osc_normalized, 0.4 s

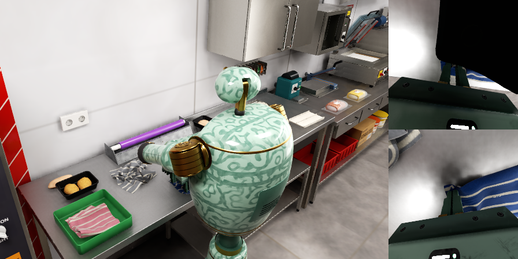R 455 -42 15, -2 -2 -100, 1 -100 2, 1. L 348 -52 15, 0 -6 -100, 0 -100 6, 12. Base. Camera -650 832 1105, 64 -59 -48, -67 -75 3

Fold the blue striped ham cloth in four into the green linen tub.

[0.000, 0.000, 0.000, 0.000, 0.000, 0.000, 1.00, 0.001, -0.025, 0.009, -0.012, -0.002, -0.001, 0.92, 0.000, 0.000, 0.000]
